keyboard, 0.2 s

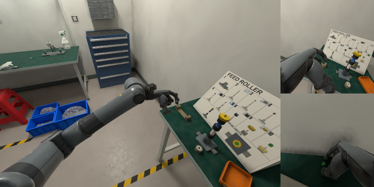R 702 553 327, -24 76 60, 96 12 24, 16, tips 17 24 123, 25 69 125, 6 44 75, -13 40 67. L 159 388 368, 60 66 -45, -59 -1 -81, 32, tips 17 -13 110, 27 -79 111, 6 -44 75, -13 -41 66. Base. Head 7 39. Camera 573, 0 63 78, 100 0 0

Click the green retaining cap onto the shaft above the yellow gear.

R> a2 f7 w5 x7 thumb 0 2 0 index 0 -2 0
